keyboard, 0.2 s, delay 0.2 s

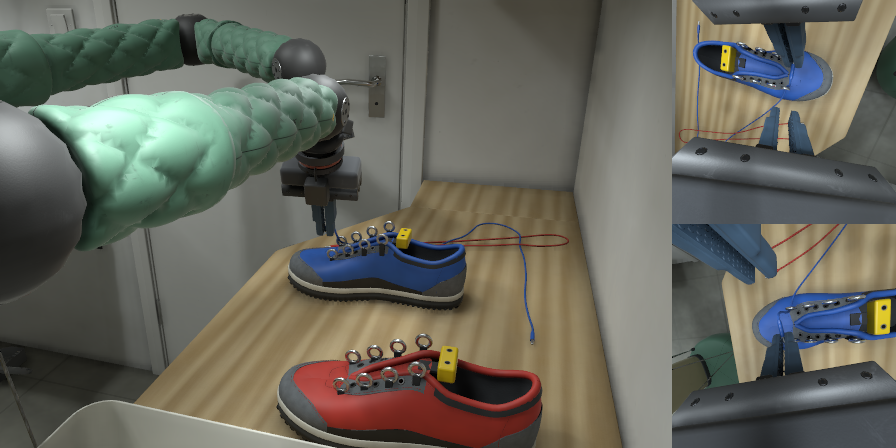R -21 353 839, 4 95 32, 98 2 -18, 4. L -12 320 922, 24 92 -31, -91 33 26, 14. Base. Camera 467, 0 38 92, 100 1 0

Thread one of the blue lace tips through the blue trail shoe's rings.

R> i1 x4 L> a2 f4 s13
